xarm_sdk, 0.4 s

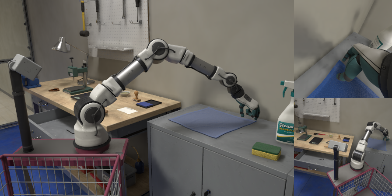R 465 -884 208, 30 -9 -95, -50 -86 -8, 32, tips 14 15 124, 15 80 126, 6 43 74, -10 41 65. Camera -821 -439 684, 96 6 -28, 6 -100 -3
arm.set_servo_cartesian([464.8, -883.7, 207.7, -175.3, -17.8, -31.3])
arm.set_gripper_position(282)
arm.move_thumb(14.4, 14.7, 123.9)
arm.move_index(15.3, 79.8, 126.2)
arm.move_middle(6.2, 43.2, 73.5)
arm.move_ring(-10.1, 40.6, 64.7)

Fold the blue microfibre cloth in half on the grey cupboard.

arm.set_servo_cartesian([459.5, -894.4, 203.7, -175.3, -17.8, -31.3])
arm.move_thumb(14.6, 13.8, 123.7)
arm.move_index(15.3, 78.8, 126.0)
arm.move_middle(6.2, 43.1, 73.9)
arm.move_ring(-10.1, 40.5, 65.2)
